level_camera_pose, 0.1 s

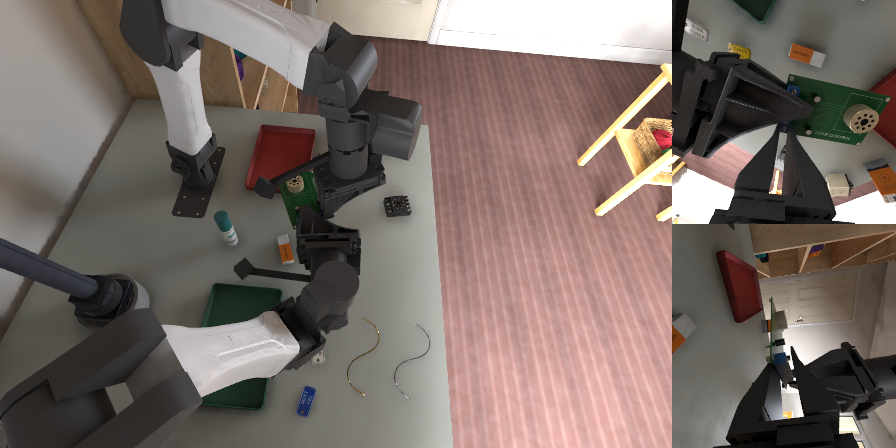R -32 514 324, 0 7 100, -8 -99 7, 18. L 5 502 326, 10 99 -7, -33 10 94, 11. Camera 631, 4 86 51, 100 -4 0
R492629331500507600492401507018 L501625332510599493467510594011

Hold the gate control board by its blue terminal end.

R492629331500507600492401507002 L501625332510599493467510594001
